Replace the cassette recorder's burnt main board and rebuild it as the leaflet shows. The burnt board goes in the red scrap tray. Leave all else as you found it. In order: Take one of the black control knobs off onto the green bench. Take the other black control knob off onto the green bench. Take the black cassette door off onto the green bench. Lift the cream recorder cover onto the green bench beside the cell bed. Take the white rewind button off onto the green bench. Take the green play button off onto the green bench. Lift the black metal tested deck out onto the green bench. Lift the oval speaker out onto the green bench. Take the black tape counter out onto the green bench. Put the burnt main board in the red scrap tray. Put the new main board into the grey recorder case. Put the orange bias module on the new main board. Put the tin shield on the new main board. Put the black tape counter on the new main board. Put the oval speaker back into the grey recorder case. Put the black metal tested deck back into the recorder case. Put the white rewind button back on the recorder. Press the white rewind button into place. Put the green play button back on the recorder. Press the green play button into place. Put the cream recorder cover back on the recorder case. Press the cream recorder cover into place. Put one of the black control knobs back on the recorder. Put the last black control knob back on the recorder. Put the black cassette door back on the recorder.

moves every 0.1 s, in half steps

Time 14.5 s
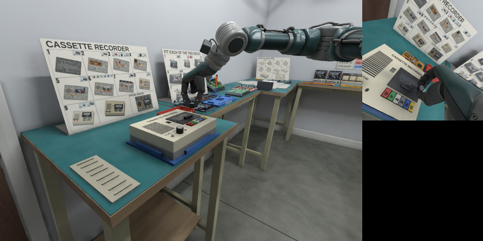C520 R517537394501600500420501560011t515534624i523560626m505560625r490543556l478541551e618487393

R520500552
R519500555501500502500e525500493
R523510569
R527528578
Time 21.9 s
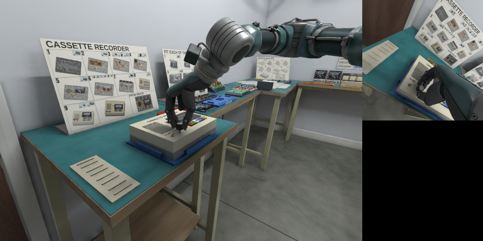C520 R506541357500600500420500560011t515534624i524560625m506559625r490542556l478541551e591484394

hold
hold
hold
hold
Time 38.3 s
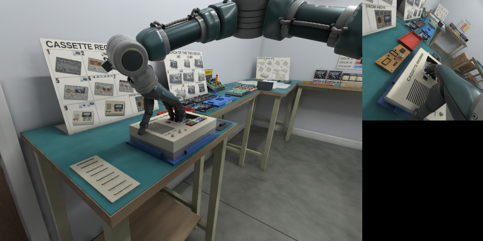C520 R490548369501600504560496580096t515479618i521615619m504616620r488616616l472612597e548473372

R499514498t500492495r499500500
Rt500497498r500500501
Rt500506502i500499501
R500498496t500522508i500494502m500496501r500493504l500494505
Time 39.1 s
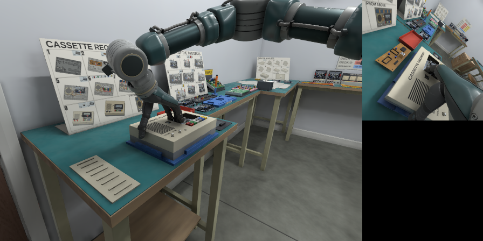C520 R490550369501600504560496580096t515481619i521611621m504611623r488608621l473604602e547474372

Ri500503498m500494502r500501500l499495503
Rl500495502
Rl500496502
Rm500494501
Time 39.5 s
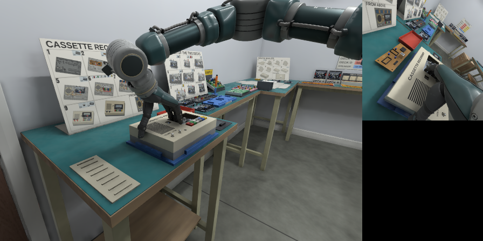C520 R490550369501600504560496580096t515478617i521614619m504610624r488608621l472596607e547474372

Rl500496502
hold
Rl500496502
Rt500510504i500495502m500498501r500498501l500511495
Rt500522507i499489504m500494501r500496501
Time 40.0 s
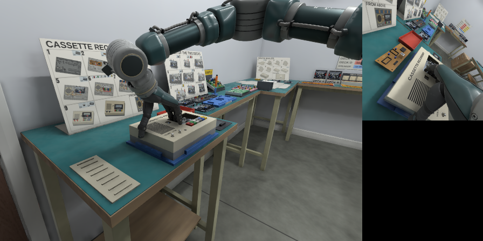C520 R490550369502600504560495580096t515480618i521613620m504608624r488608621l472595607e547474372

Rt501533507i499483505m500490502r500494501
Rt501530504i500485504m500488502r500494501l500503499
Rt501530503i500484504m500489502
Rm500489502r500495502l500499500
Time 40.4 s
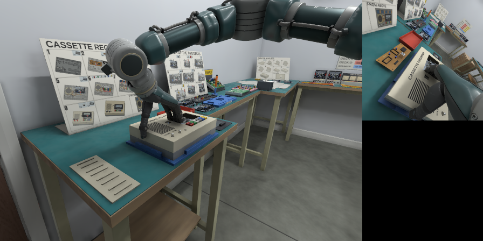C520 R490550369501600504560496580096t515488622i521608622m504606624r487608621l472603603e547474372

Rt500529503i499483505r500494502
hold
Rt500528503r501492502
R501504497
R497498493
R493494488
R493490488
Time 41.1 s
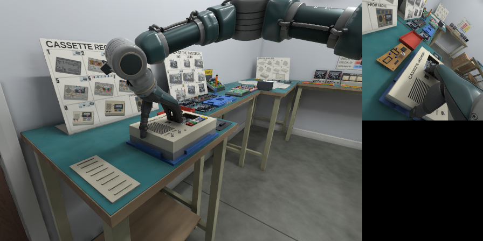C520 R490549369501600504560496580096t515490623i521611621m504607625r488609621l472602603e547474372

R494488492
R497486493t499526502i500479505m500486501r500489503
R498484494
R502486499
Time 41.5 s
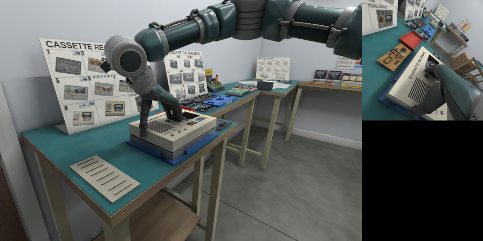C520 R490548368500600504560497580096t515490623i521612621m504608625r487610621l472602603e547473372

R503492503
R503496503
hold
Rt496526502
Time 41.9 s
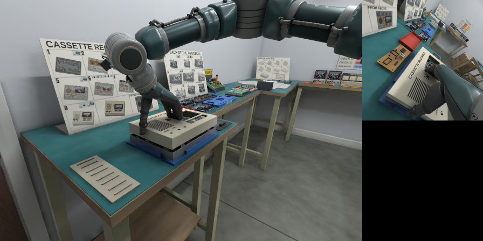C520 R490547369501600504560497580096t517489623i521611621m503607625r487609621l472602603e548473372

hold
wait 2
R502498499t495525501i500479505r501489503
hold
hold
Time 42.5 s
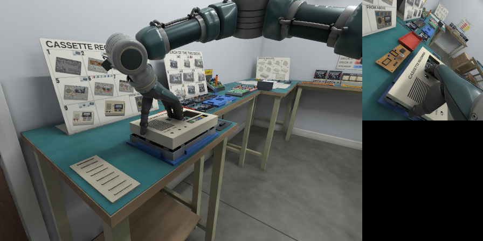C520 R490547369501600504560497580096t517489623i521611621m503607625r487609621l472602603e548473372

Rt494525501m501487501r501488503
hold
Rt493524501i501478505
R501492497503500501500e498492494
R501486497505500502500e500488496
R501476497505500502500e503484497
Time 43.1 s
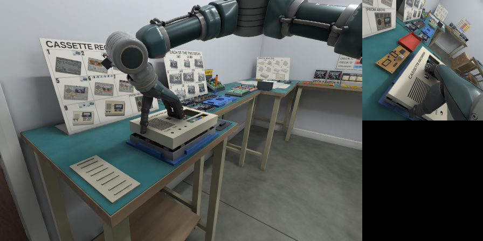C520 R490546369500600505560496580096t516489623i521611621m504607625r487609621l472602603e548471372

R502466499
R501458497
R501450497t493524502m501487502r501487503
R501458497
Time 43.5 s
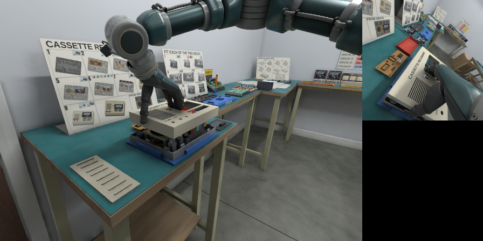C520 R490538369499600506560496580096t515489623i521611621m504607625r487609621l472602603e550467372

hold
hold
hold
Rt497525502i499480505m500489501r501488503
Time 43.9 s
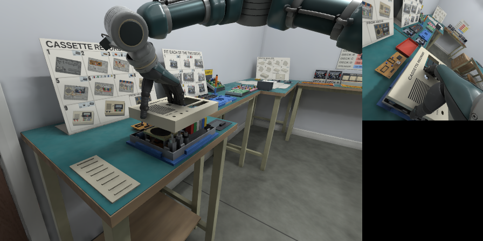C520 R490536369499600506560496580096t513488622i522609622m505607625r488609621l472602603e550466372

hold
R500498496
hold
Rt498524502
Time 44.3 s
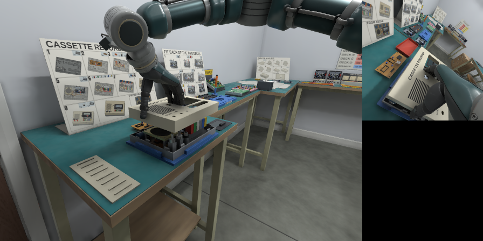C520 R490536369499600506560496580096t513488623i521610622m504607625r488609621l472602603e550466371

hold
hold
R497498488500490500500
R493498479500480500500
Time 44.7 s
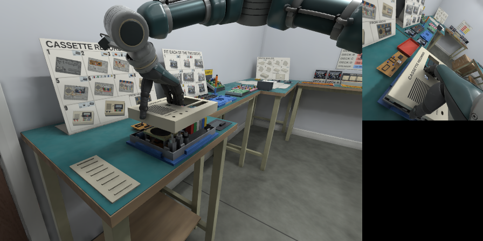C520 R490536368499600506558496581096t514488623i521610622m504607625r488609621l472602603e550466371

R491498469502472499500
R489498464502466499500t498523502r500487503
R487498460499462498500e499488492
R487498460499460498500e499486492
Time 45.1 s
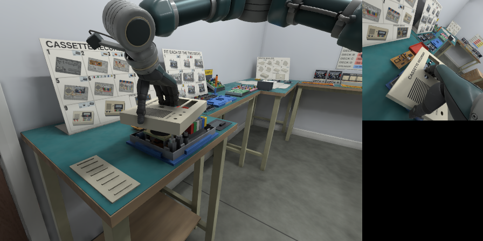C520 R487536361498600505534496594096t516488623i521610621m504607625r487608621l472602603e550464370

R488498462500460500500e499490494
R488498462500462500500e500492496
R488498462500462500500
R485498461500462500500
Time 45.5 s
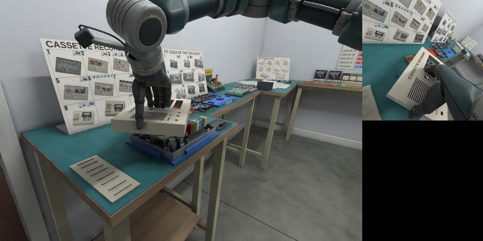C520 R485535354497600505509496600096t516488623i521610621m504607625r487608621l472602603e550462369

R487498460500462500500
R488498462500462500500t495523502i500478505
R488498462500462500500
R488498462500460500500e502494499
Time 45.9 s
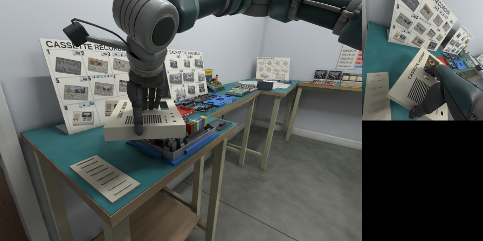C520 R481536345497600503477496597096t516488623i521610622m504607625r487608621l472602603e550461369

R487498460500460500500e502494499
R488498462500462500500e502498499
R486498462500462500500e503500501
R486498462500462500500e504500505
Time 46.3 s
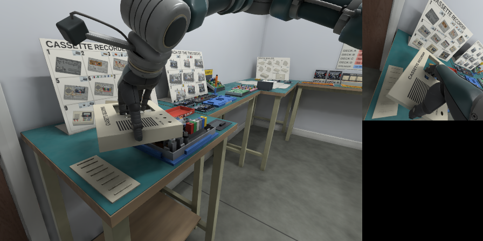C520 R478535337496600502450497586096t516488623i521610622m504607625r487608621l472602603e551460369

R488500462498462501500e502504504
R487504460500462500500e500506504
R488510462500462500500e497510503
R487522464500464500500t494522502r501486503e495516504
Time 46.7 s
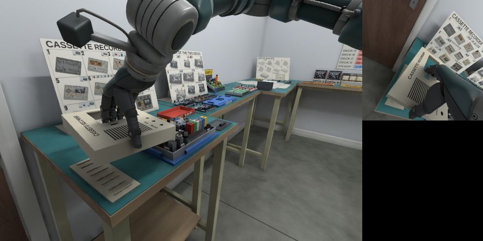C520 R476537330497600500430497571096t516488623i521610622m504607625r487608621l472602603e550461369

R491548473500474500500e487530506
R495570483500484500500e480542504
R498574490500492500500e479544502
R500566496e483540501
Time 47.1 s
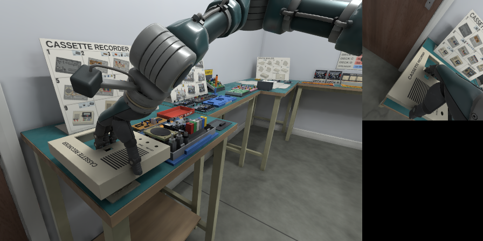C520 R474551326497600500420498560096t515488623i521610622m504607625r487608621l472602603e547469370

R501548497e487530499
R501530497e491522499
R501514497e496512500
Re501502502
